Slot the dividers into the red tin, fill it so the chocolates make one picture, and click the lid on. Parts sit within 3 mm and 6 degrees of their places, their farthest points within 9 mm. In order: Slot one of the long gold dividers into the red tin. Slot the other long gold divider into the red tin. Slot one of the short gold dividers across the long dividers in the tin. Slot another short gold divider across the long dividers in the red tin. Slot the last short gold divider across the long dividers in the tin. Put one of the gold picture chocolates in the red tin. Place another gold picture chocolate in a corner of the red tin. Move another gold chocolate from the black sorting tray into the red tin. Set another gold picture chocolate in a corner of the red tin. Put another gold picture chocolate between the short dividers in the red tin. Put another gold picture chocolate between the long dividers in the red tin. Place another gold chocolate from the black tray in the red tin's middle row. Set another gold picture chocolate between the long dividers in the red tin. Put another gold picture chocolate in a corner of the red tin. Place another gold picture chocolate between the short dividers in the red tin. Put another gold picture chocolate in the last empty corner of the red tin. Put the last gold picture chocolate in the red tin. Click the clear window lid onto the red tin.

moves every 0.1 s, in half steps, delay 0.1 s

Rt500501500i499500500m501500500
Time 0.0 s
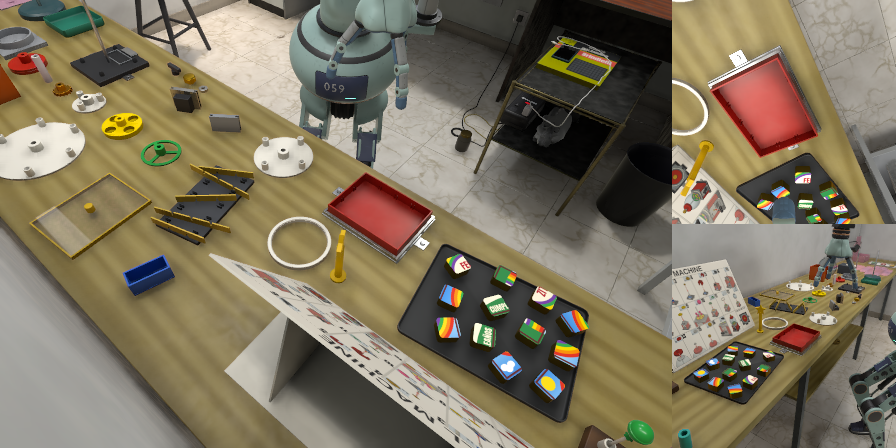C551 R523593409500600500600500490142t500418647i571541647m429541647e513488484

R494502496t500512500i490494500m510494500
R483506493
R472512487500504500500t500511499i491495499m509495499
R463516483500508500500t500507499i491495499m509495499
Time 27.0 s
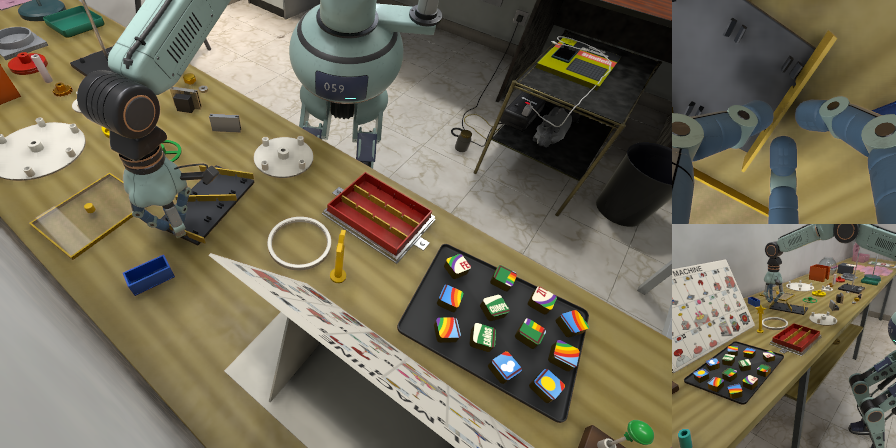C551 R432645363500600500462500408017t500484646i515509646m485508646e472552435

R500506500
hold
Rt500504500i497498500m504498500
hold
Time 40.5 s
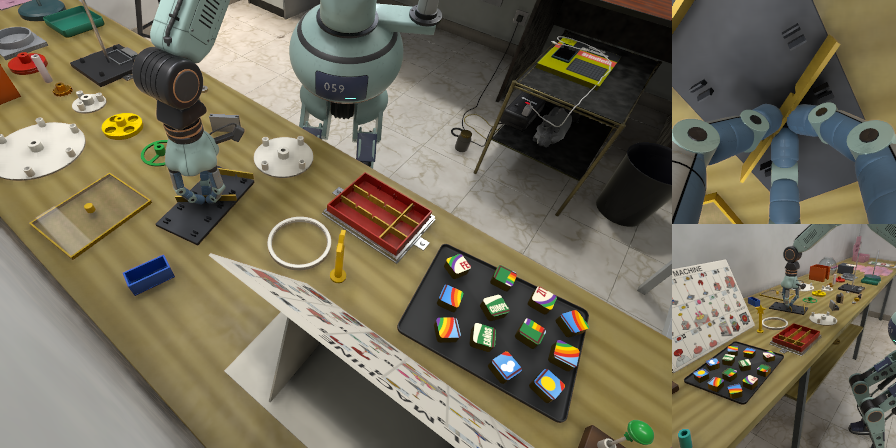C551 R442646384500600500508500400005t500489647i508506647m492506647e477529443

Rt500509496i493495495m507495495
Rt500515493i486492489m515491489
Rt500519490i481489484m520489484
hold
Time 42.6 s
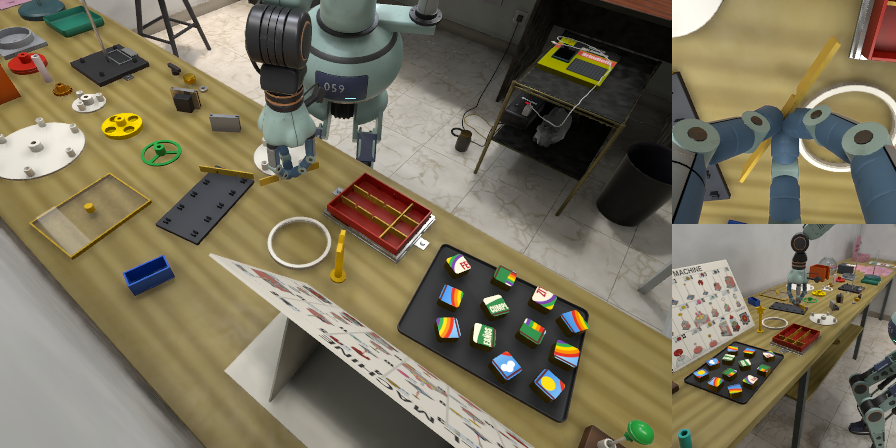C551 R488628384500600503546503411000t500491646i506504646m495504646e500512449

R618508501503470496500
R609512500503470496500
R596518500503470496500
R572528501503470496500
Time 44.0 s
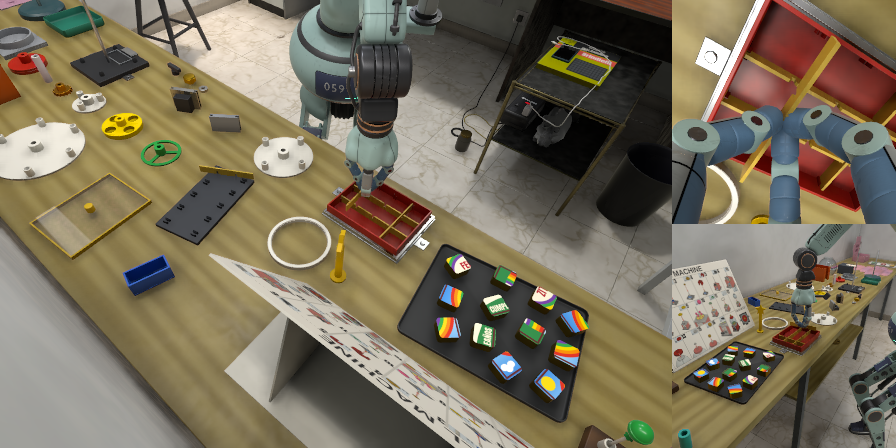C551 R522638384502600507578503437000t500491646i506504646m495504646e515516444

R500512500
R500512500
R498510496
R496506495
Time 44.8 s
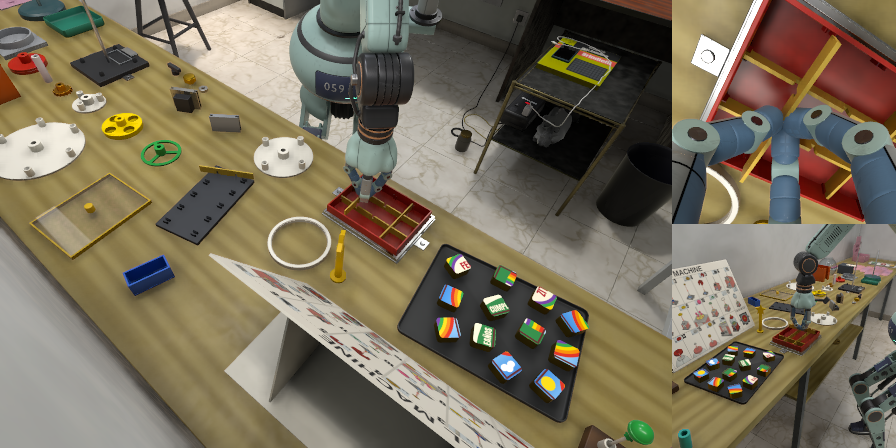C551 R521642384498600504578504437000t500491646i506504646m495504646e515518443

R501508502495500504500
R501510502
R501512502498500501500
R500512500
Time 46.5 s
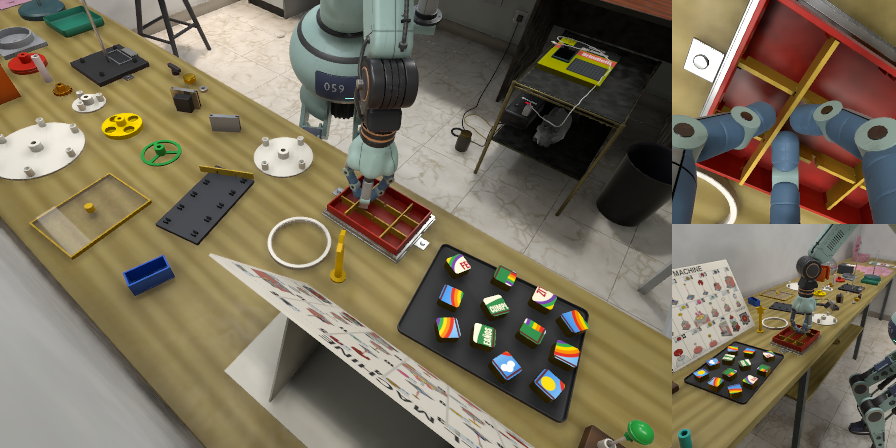C551 R521645384496600501578504437011t500485646i511507646m489507646e517518442

R496484502499500494500
R494484505498500496500
R492488506
R492494506
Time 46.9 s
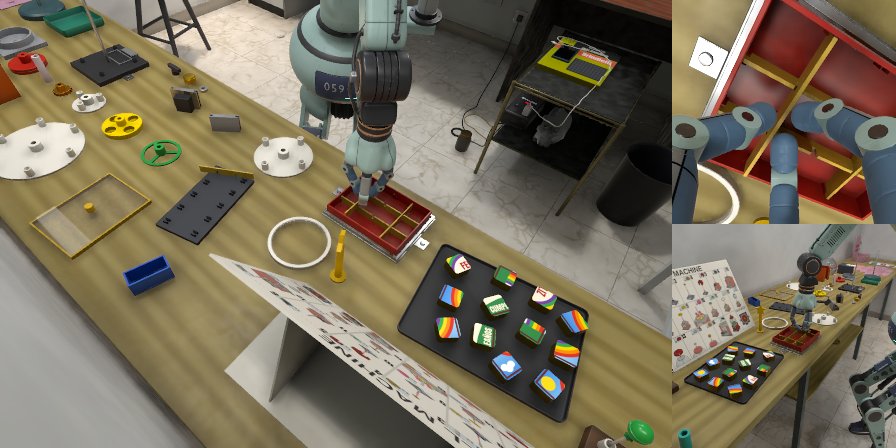C551 R521642385499600500578500437013t500486647i512507647m488507646e515516444

R494502505
R496508502
R498512501
R498512501
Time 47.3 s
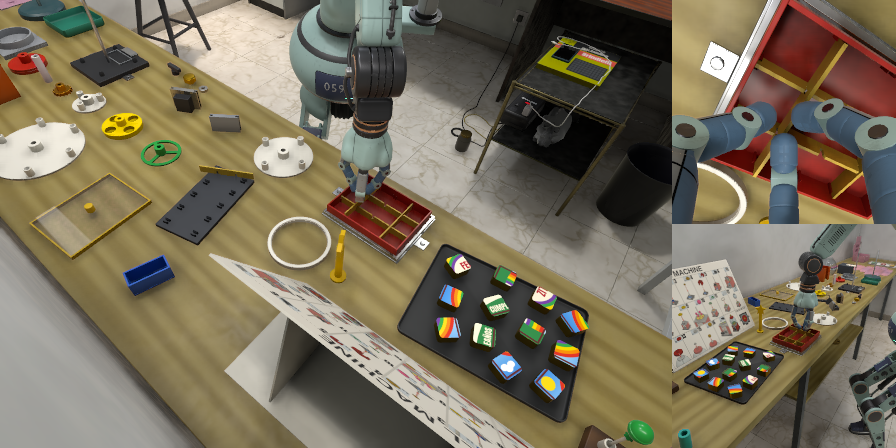C551 R519642386500600499578500437013t500486647i512507647m488507646e514515445

R501512502
R501508502m499501501
R500502500
hold
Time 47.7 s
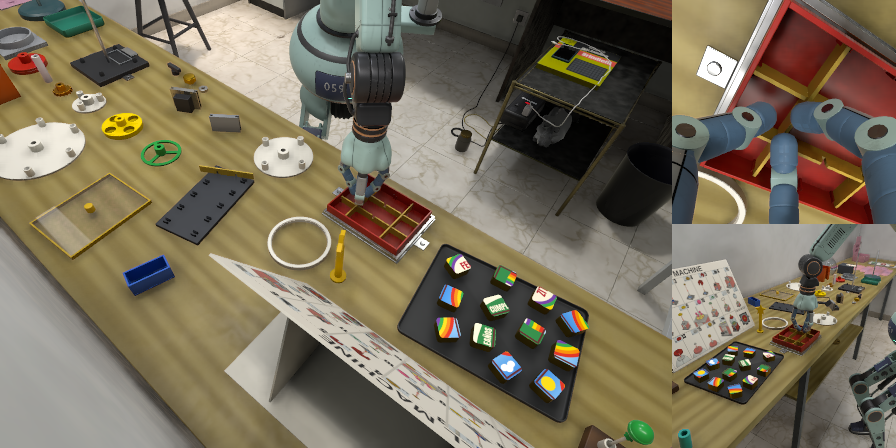C551 R519644386499600500578500437012t500486647i512507646m488507646e515516444

Ri501501500
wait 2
R500488500t500498500i503501501m497501501
R498472501i502501501
R487454504500504500500t500498500m498501500
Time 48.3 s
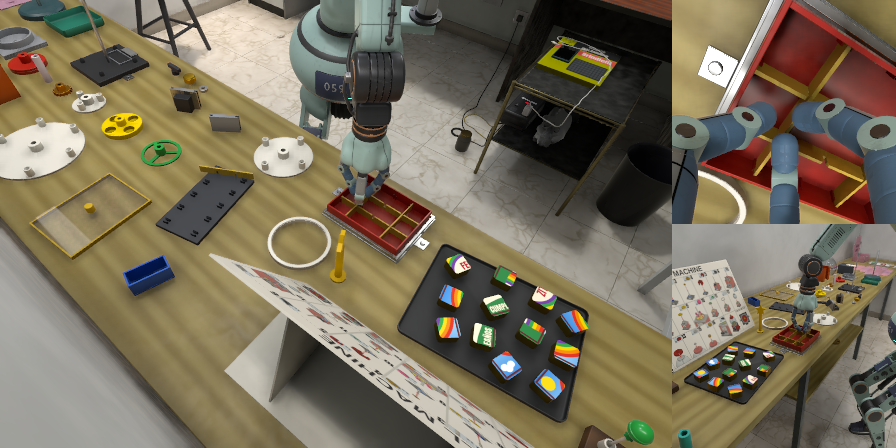C551 R519643386499600500578500437014t500485647i513508646m487508647e514515444

R466444508500510500500
R434448514502522499500
R404460522502532499500
R387474528500538500500
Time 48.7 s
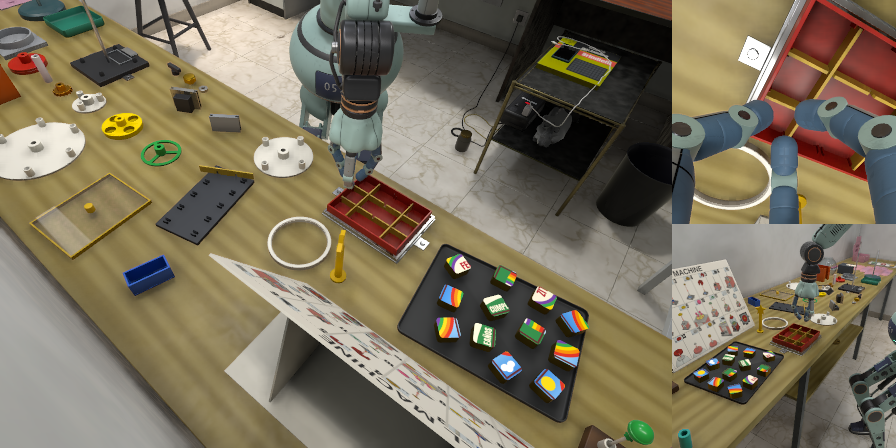C551 R511632387500600500572500430017t500484647i514508647m486509647e511509451

R381484529500542500500
R381494529500542500500
R381498529501542502500
R378502528501540502500
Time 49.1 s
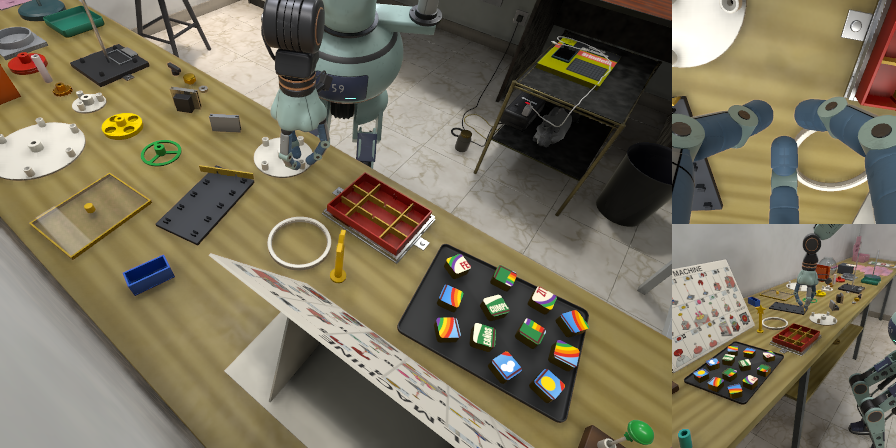C551 R486628394501600500548499412017t500483647i514508647m486509647e500506456

R380506527501540502500
R387514528501542502500
R400522524501542502500
R426530518500540500500
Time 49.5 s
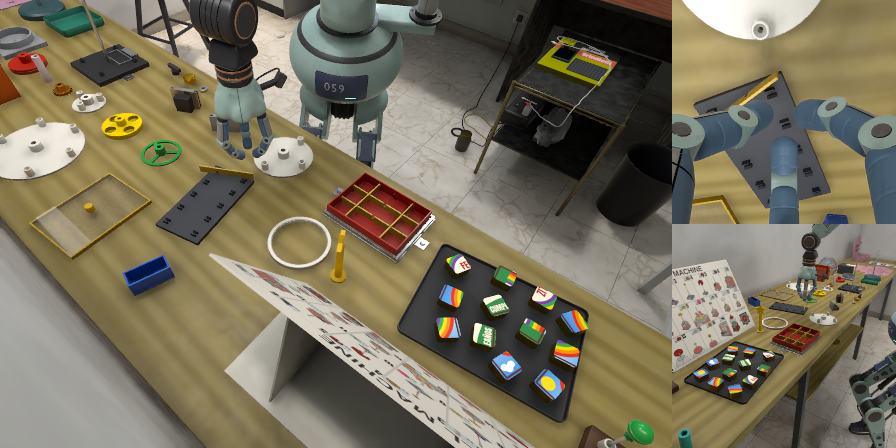C551 R460630400500600500518500402017t500483647i514508647m486509647e490508457

R452536512500538500500
R476532505501528502500
R492524502499516503500
R500512500
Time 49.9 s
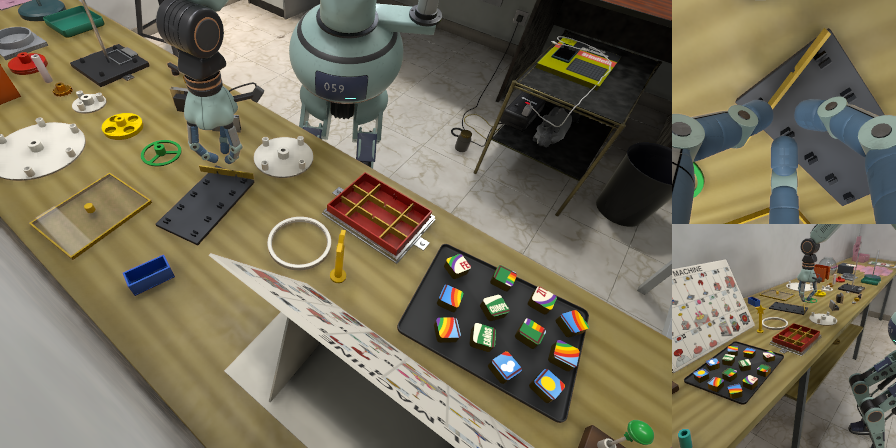C551 R448637403501600500491500400017t500483647i514508647m485509647e482513454

R502504499
R502500499500500500500
R500500500
hold
R500504500500502500500
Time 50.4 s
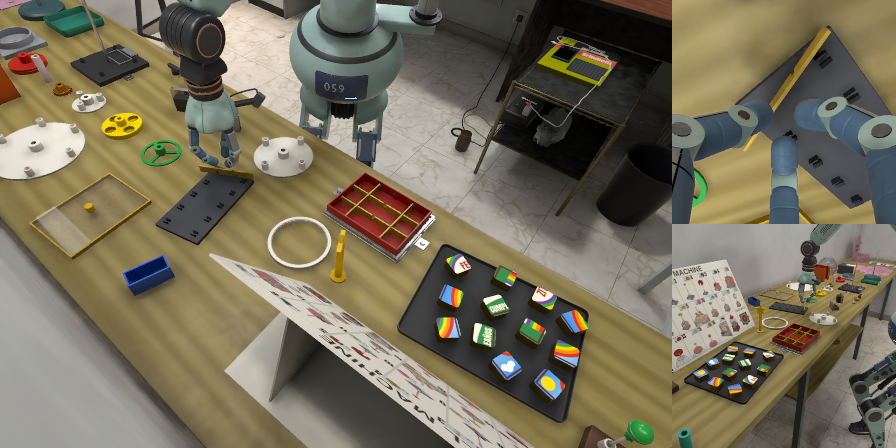C551 R448638403500600500488500401017t500483647i514508647m486509647e482513454

R500510500500506500500
R500518500
R500524500500504500500
R500526500
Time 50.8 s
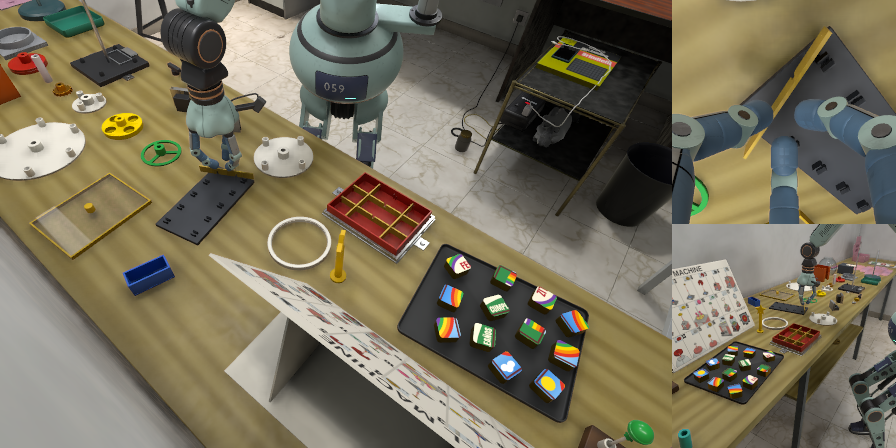C551 R448641403500600500486500401017t500483647i514508647m485509647e482514453

R500524500
R502518499
R502512499
R500506500
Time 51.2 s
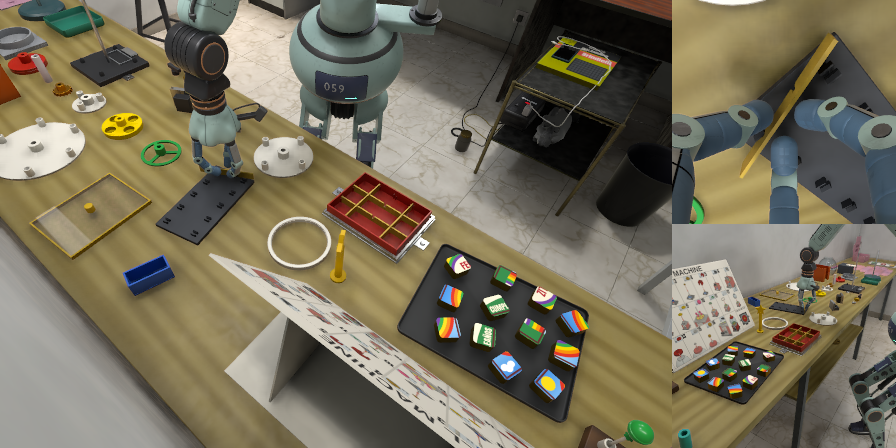C551 R448646402500600500485500401017t500483647i514508647m486509647e480517451

hold
hold
Rt500505500i495497500m504497500
hold
Rt500505500i494497499m504497500
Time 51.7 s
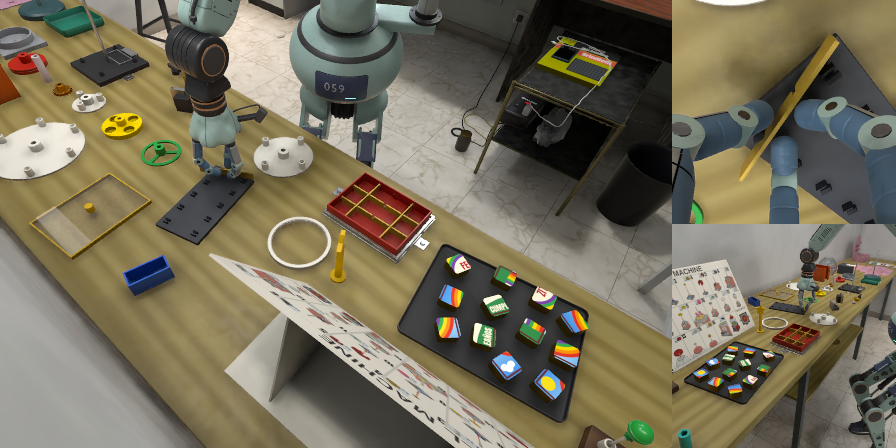C551 R448646403500600500485500401016t500484647i514508647m486508647e480518450

Rt500505500i494497499m505497500
Rt500505500i495497500m505498500
Rt500500499i500499500m505497500
Rt500499499m506496499
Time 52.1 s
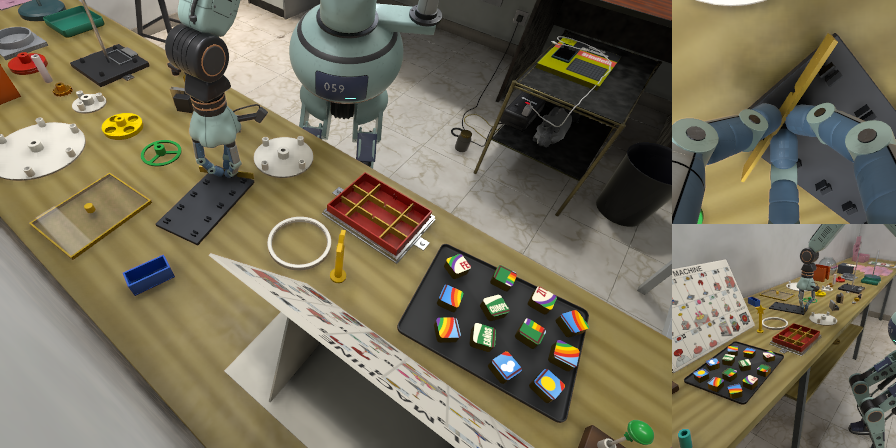C551 R448646403500600500485500401005t500490647i508505647m491506647e480517450

R500502500t500508496i492494495m507495495
Rt500515494i484490490m514491490
Rt500519490i478488484m519488484
Ri480488485m519488485
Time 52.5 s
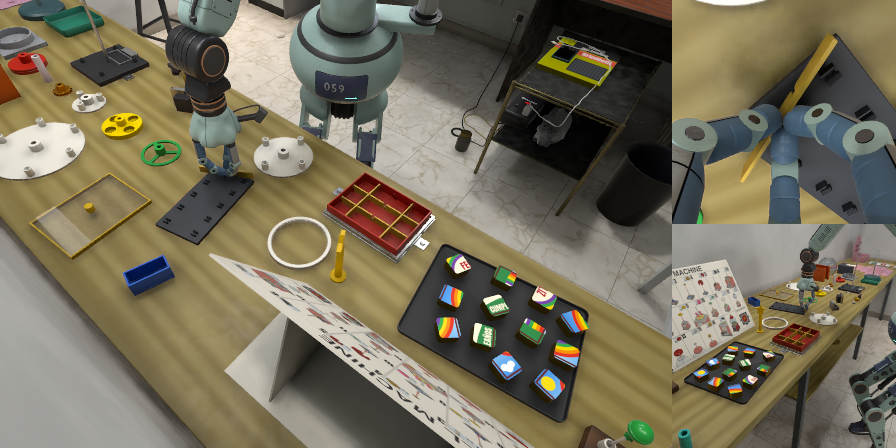C551 R448646403500600500485500401001t500490647i507504646m494504646e480518450

Ri481488486
Ri481488486m518489486
hold
hold
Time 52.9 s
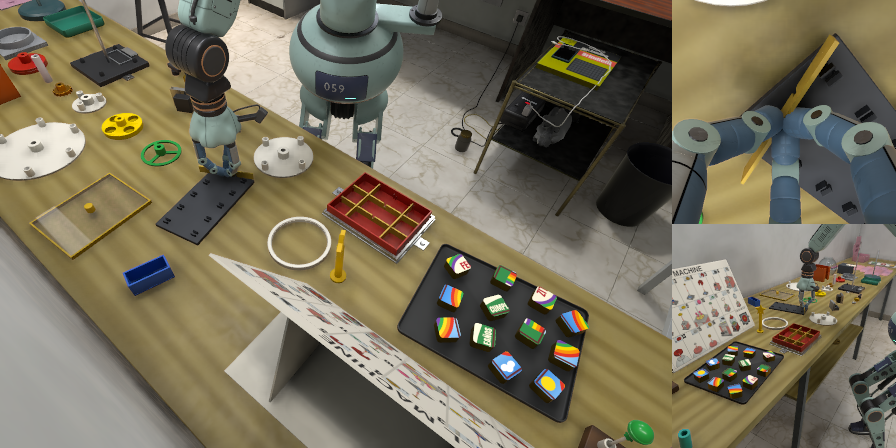C551 R448646403500600500485500401000t500491646i506504646m495504646e480518450

R500486500
R502470499
R510452497500498500500
R523438493502496499500
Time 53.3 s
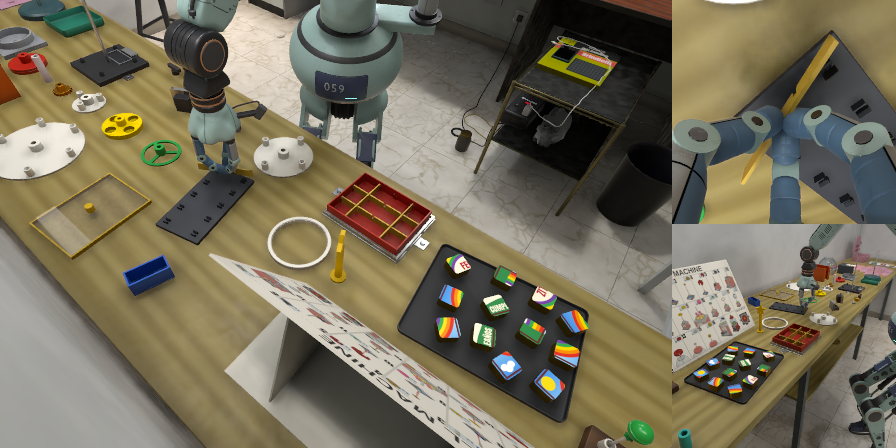C551 R448643402500600500485500401000t500491646i506504646m495504646e481516452

R552440484502486499500
R583452475502474499500
R607468468502466499500
R616480464504462498500
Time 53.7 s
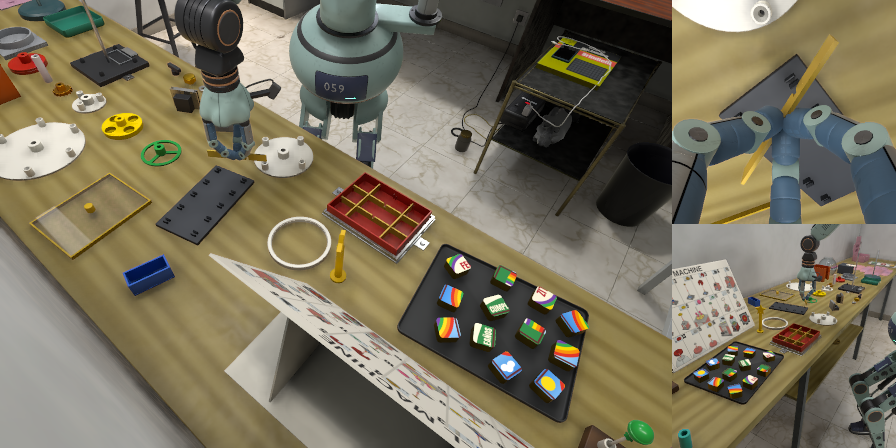C551 R459631399500600500496500400000t500491646i506504646m495504646e489509455

R618490463504462498500
R621496461504460498500
R619500462503460496500
R619502462503462496500
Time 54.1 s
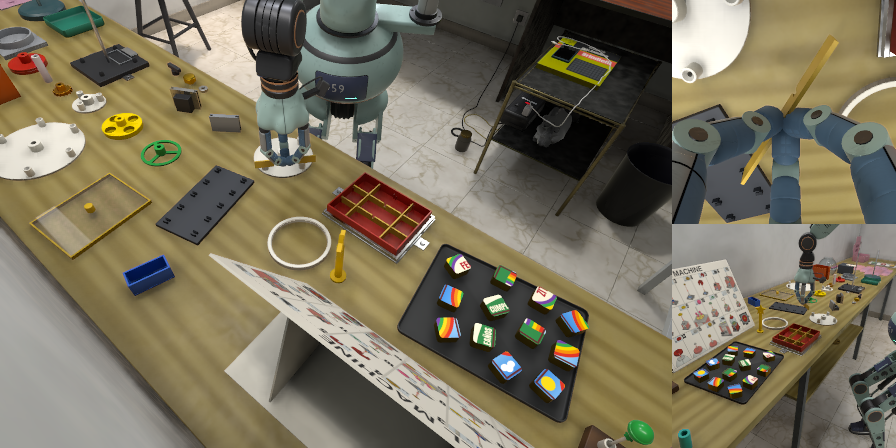C551 R485628391500600503525503403000t500491646i506504646m495504646e500508453

R619504462501462497500
R620508464500460496500
R610512466502460495500
R599518470503460496500
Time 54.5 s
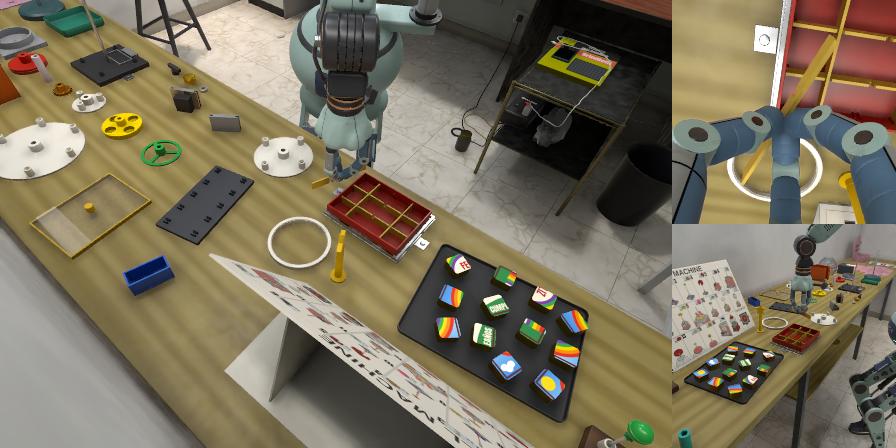C551 R512629383500600505552504415000t500491646i506504646m495504646e511511448

R573528476503464496500
R549534483500466496500
R525532492500476496500
R506524499501486497500
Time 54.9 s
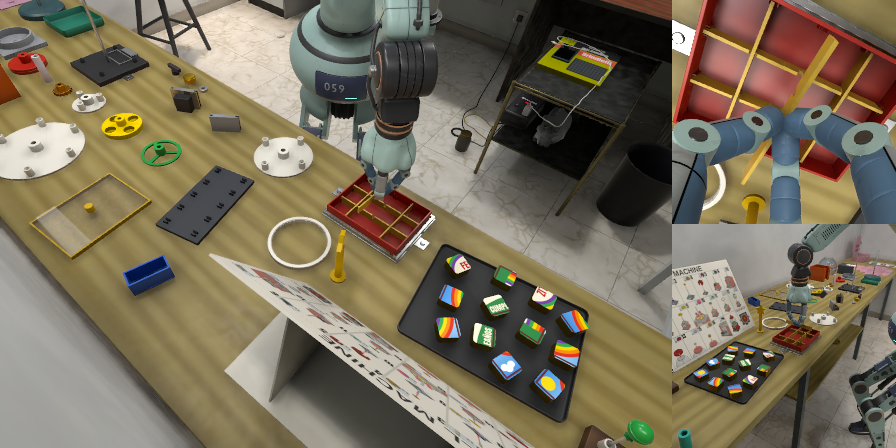C551 R529635378501600507574504433000t500491646i506504646m495504646e518518442

R500514500
hold
hold
hold
